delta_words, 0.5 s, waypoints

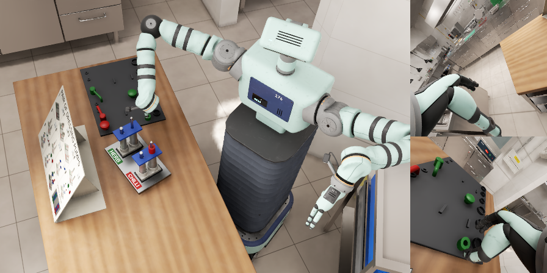R -159 1479 1211, 0 100 0, -3 0 100, 47, tips 13 10 104, 17 69 106, 3 70 105. L 406 1178 597, 0 100 0, 62 0 79, 81, tips 13 10 103, 18 -89 104, 3 -90 105. Base. Camera 1544, 5 81 59, 100 -6 0

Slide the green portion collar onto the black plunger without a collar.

R down 15 tipaway 0 open 1t500500500i500500500m500500500 L near 1 B500500500
